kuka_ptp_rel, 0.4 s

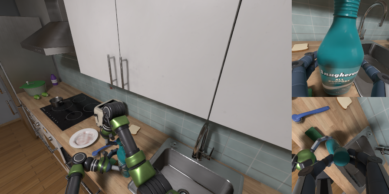R joints -28 50 78 -162 112 -72, 665 69 1191, 28 -29 -92, 22 -91 35, 30, tips 0 -23 145, 12 25 146, -12 24 146. L joints 7 28 63 80 -109 6, 671 61 1048, 46 -86 -23, -88 -47 0, 91, tips 0 54 145, 12 -54 147, -12 -55 146. Torso joints 709. Camera 127 -9 1743, 88 -11 -47, -12 -99 0

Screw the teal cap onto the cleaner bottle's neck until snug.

R: PTP_REL {A1 -0.13, A2 -1.49, A3 0.09, A4 -0.56, A5 -1.61, A6 -0.64}
R: GRIP(15.4)
L: PTP_REL {A1 0.00, A2 0.10, A3 -0.27, A4 -0.06, A5 0.03, A6 -0.17}
L: GRIP(76.9)
